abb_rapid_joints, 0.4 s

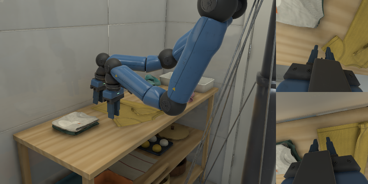R joints -17 41 51 -4 -83 26, 680 -48 52, 17 -1 -98, -16 -99 -1, 30. L joints -15 15 97 2 -110 8, 505 91 60, 2 -4 -100, -14 -99 4, 28. Torso joints 658. Base. Camera -51 1043 526, 40 -86 -31, -91 -42 2
T_ROB_R: MoveAbsJ [-17.0,41.5,51.1,-3.8,-83.2,26.5], vmax, fine, tool0;
T_ROB_R: g_MoveTo 29.5;
T_ROB_L: MoveAbsJ [-15.5,14.6,97.0,1.9,-109.9,8.3], vmax, fine, tool0;
T_ROB_L: g_MoveTo 28.2;
Set_torso [658.0];
Set_base [0.0,0.0,0.0];

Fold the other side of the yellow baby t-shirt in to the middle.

T_ROB_R: MoveAbsJ [-16.3,45.9,40.4,-3.8,-76.9,26.7], vmax, fine, tool0;
T_ROB_L: MoveAbsJ [-18.4,13.9,94.8,1.2,-107.6,9.9], vmax, fine, tool0;
Set_base [0.0,0.1,0.0];
